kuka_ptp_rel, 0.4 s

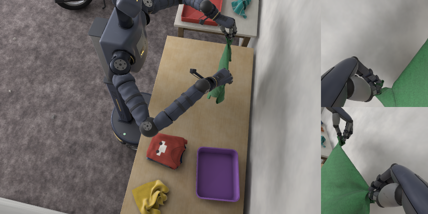R joints 73 50 -63 105 82 -41 1, 595 -96 1242, 30 36 -88, 56 68 47, 0, tips 15 43 124, 21 54 126, 3 49 126, -13 47 122, -27 49 110. L joints 54 54 -40 119 45 -61 36, 593 196 1242, 45 -16 -88, -83 29 -47, 0, tips 16 -39 125, 22 -53 127, 4 -53 126, -13 -47 122, -28 -49 109. Torso joints 834. Base. Camera 469 -887 2382, -13 43 -89, 97 24 -2

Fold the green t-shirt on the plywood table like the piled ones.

R: PTP_REL {A1 -0.92, A2 -4.72, A3 1.50, A4 -9.69, A5 4.72, A6 2.50, A7 -9.84}
R: GRIP(0.1)
L: PTP_REL {A1 1.08, A2 -3.96, A3 -0.79, A4 -8.33, A5 -1.11, A6 5.76, A7 -4.74}
